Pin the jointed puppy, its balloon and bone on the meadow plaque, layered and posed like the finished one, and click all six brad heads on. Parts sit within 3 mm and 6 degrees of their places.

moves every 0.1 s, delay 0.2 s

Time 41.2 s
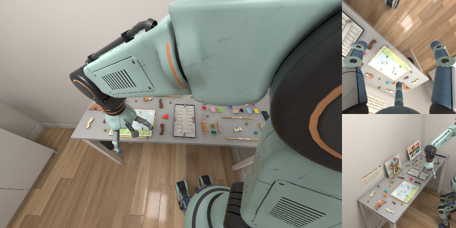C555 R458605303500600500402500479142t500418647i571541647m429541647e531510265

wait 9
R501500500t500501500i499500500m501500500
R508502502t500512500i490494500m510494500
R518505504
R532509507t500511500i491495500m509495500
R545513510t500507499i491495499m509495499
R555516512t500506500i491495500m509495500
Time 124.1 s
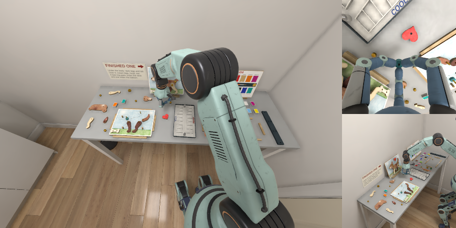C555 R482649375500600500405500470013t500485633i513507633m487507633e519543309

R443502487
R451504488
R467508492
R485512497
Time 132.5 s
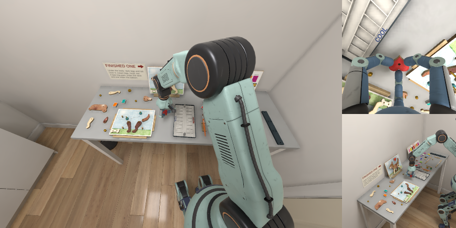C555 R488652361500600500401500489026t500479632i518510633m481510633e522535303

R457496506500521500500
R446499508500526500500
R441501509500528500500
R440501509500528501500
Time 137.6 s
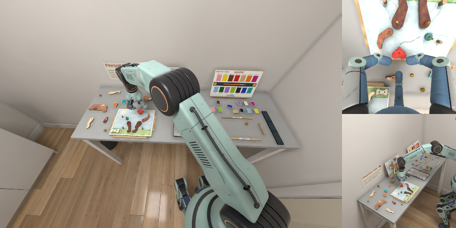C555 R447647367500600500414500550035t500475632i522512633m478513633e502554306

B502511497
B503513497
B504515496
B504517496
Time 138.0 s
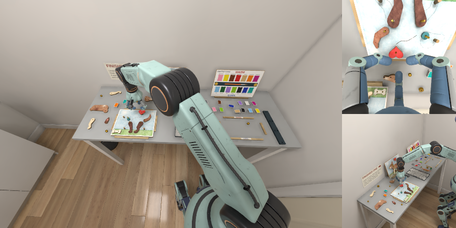C555 R447647367500600500414500550035t500475632i522512633m478513633e502554306

B505520495
B505523494
B506525494
B506526494
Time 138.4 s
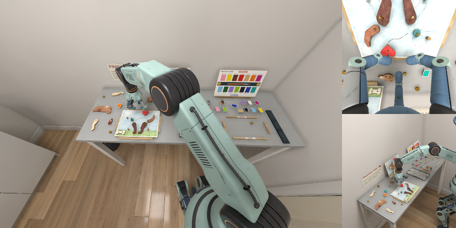C555 R447646367500600500414500550035t500475632i522512633m478513633e503554306

B507528493
B508531492
B508533492
B508534491
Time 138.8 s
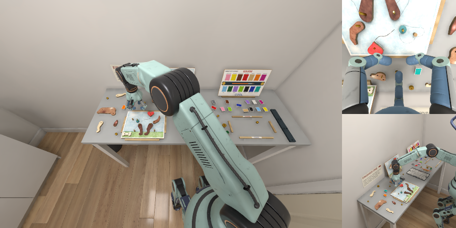C555 R447646367500600500414500550035t500475632i522512633m478513633e503554306

B508534491
B509535491
B509537491
B509537491
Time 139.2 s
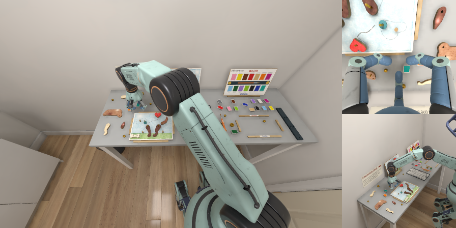C555 R447647367500600500414500550035t500475632i522512633m478513633e503554306

B509538490
B509539490
B510539490
B510540490
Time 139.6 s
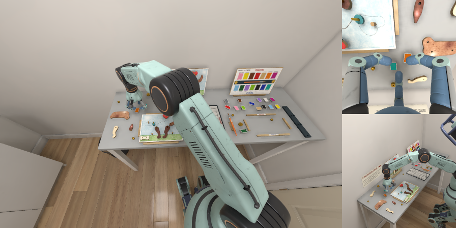C555 R447647367500600500414500550035t500475632i522512633m478513633e503554306

B510540490
B510540490
B510539490
B509538490
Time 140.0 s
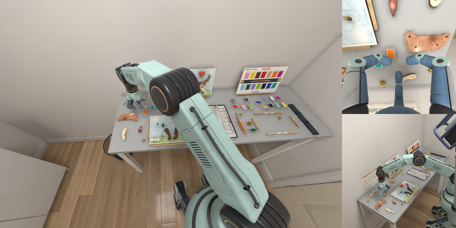C555 R447647367500600500414500550035t500475632i522512633m478513633e504554306

B509538490
B509537491
B509536491
B509535491
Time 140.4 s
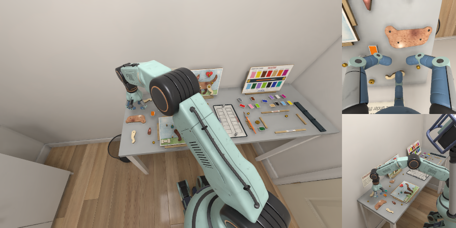C555 R447647367500600500414500550035t500475632i522512633m478513633e504554306

B508534491
B507533492
B507532492
B507529493
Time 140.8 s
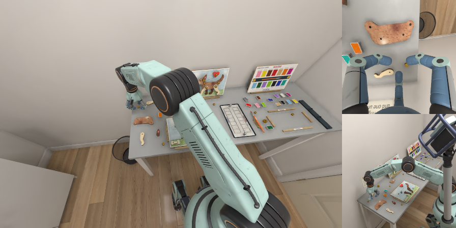C555 R447647367500600500414500550035t500475632i522512633m478513633e503554305

B507527493
B507526494
B506523494
B505521495
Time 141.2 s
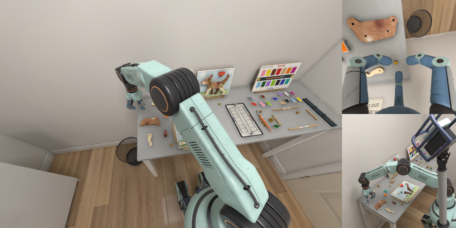C555 R447647367500600500414500550035t500475632i522512633m478513633e503554305

B504519495
B504517496
B503514496
B503512497
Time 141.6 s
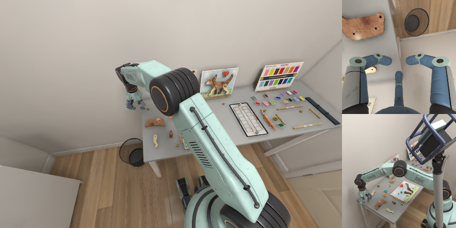C555 R447647367500600500414500550035t500475632i522512633m478513633e503554306

B502509498
B502506498
B501504499
hold
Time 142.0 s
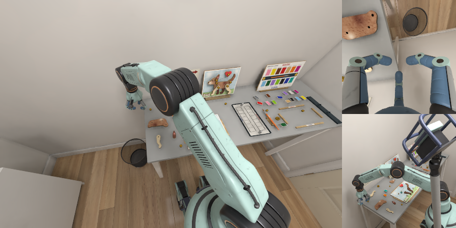C555 R447647367500600500414500550035t500475632i522512633m478513633e502554306

hold
hold
hold
hold
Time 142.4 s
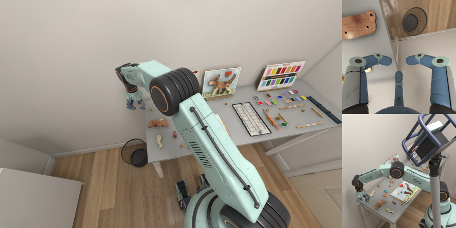C555 R447647367500600500414500550035t500475632i522512633m478513633e502554306

R505502495500509500500t500494500i505504499m495503499
R510503491500519500500t500491505i511507508m488507508
R511503490500526500500t500488508i511507508
R510503491500531500500t500492507
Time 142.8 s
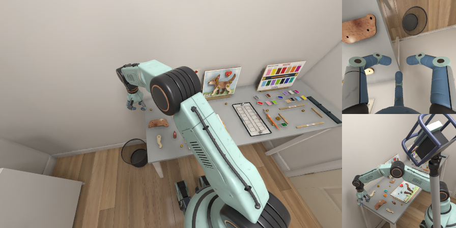C555 R448647365500600500419500558040t500472633i524514633m476514633e502553305

R510503491500534500500t500495504
R510503491500534500500t500497503
R509503491500534500500t500499501
R509503491500534500500t500499500
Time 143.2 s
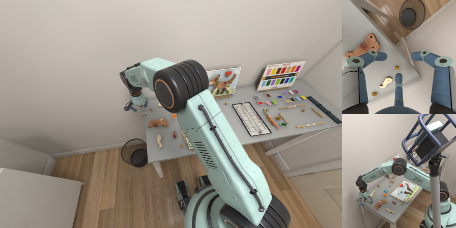C555 R453648362500600500454500589061t500462641i534519641m466519641e505547303

R510503491500535500500t500501498
R510503491499535500500t500501499
R510502491499534500500t500499500
R509503491500534500500t500499501
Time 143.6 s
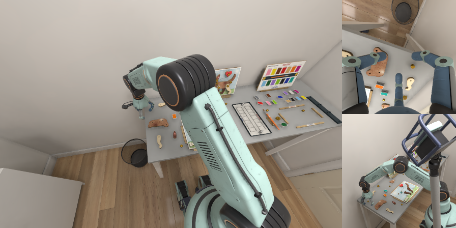C555 R457650358500600500505500600062t500461641i534519641m466519641e507543301

R509503491500535500500
R509503491500534500500
R510503491500535500500
R510502491500534500500
